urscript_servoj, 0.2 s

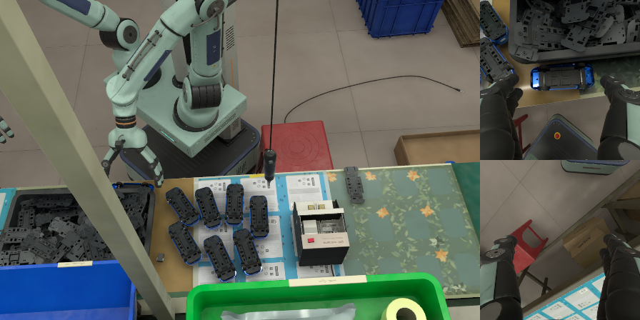R joints -9 28 0 81 -47 90 -101, 623 -225 87, 0 0 -100, 0 100 0, 152, tips 0 -92 177, 15 90 178, -15 90 178. L joints 57 -14 69 139 -68 47 169, 449 295 60, 43 36 -83, 64 -77 0, 150, tips 0 87 177, 15 -86 178, -15 -86 178. Torso joints 231. Camera 749 1076 1293, -39 -39 -83, -67 74 -3
servoj([-0.1652, 0.4889, 0.0042, 1.4066, -0.8250, 1.5761, -1.7655]) # right
rq_move(0) # right
set_thumb([0.000, -0.092, 0.177]) # right
set_index([0.015, 0.090, 0.178]) # right
set_middle([-0.015, 0.090, 0.178]) # right
servoj([0.9949, -0.2419, 1.2095, 2.4321, -1.1882, 0.8152, 2.9566]) # left
rq_move(3) # left
set_thumb([0.000, 0.087, 0.177]) # left
set_index([0.015, -0.086, 0.178]) # left
set_middle([-0.015, -0.086, 0.178]) # left
set_torso([0.231])

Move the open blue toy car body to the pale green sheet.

servoj([-0.1643, 0.4898, 0.0041, 1.4054, -0.8245, 1.5777, -1.7675]) # right
servoj([1.1746, -0.2761, 1.3468, 2.4450, -1.1926, 0.7206, 3.0097]) # left
rq_move(5) # left
